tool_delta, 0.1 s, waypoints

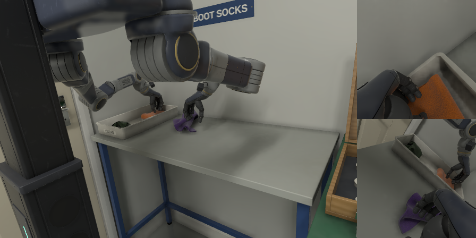R 35 317 1020, -6 100 4, -82 -7 57, 45, tips 15 17 124, 21 77 125, 4 77 125, -13 77 122, -28 79 109. L -162 333 1332, 2 100 2, -65 3 -76, 28, tips 15 -26 124, 21 -68 125, 4 -69 126, -13 -70 122, -28 -72 110. Base. Camera 384, -3 29 96, 99 11 0

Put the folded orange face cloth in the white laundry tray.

R501501500500500501500t500500500i501500500m500500500r500500500l500500500 L500500510500500500502t500502500i500499500m500500500r500500500l500500500 B500500500
